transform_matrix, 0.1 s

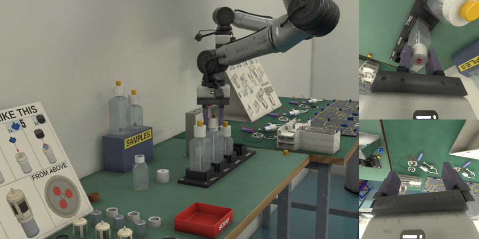R 196 -193 282, 0 0 -100, 0 -100 0, 94. L 191 317 160, 0 0 -100, 100 5 0, 33. Base. Camera 65 1759 479, 15 -96 -21, -99 -15 -2
right matrix: 1.000 0.000 0.000 0.196 0.000 -1.000 0.000 -0.193 0.000 0.000 -1.000 0.282; gripper: 0.094
left matrix: -0.049 0.999 0.001 0.191 0.999 0.049 -0.004 0.317 -0.004 0.001 -1.000 0.160; gripper: 0.033
base: 0.000 0.000 0.000

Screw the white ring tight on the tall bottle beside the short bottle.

left matrix: 0.361 0.933 -0.001 0.191 0.932 -0.361 -0.004 0.317 -0.004 0.001 -1.000 0.160; gripper: 0.022
